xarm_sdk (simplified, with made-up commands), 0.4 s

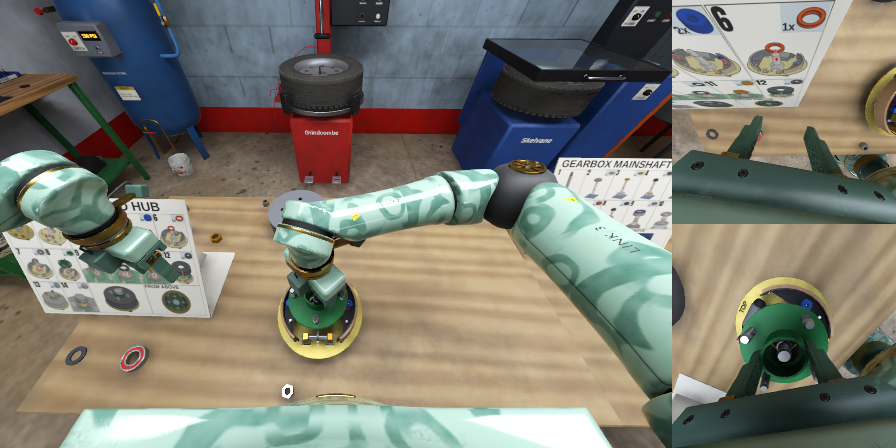R 320 37 139, 0 0 -100, -72 -69 0, 59. L 342 348 190, 0 1 -100, -28 -96 -1, 58. Base. Head 0 50. Camera 132 0 582, 64 0 -77, 0 -100 0
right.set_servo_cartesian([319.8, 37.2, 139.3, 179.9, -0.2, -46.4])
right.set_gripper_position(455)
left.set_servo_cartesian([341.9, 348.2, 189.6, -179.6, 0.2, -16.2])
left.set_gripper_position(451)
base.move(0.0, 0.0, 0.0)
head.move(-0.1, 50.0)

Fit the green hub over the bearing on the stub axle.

right.set_servo_cartesian([319.2, 37.2, 117.9, 179.9, -0.1, -46.4])
right.set_gripper_position(375)
left.set_servo_cartesian([341.7, 347.9, 189.8, -179.6, 0.2, -16.3])
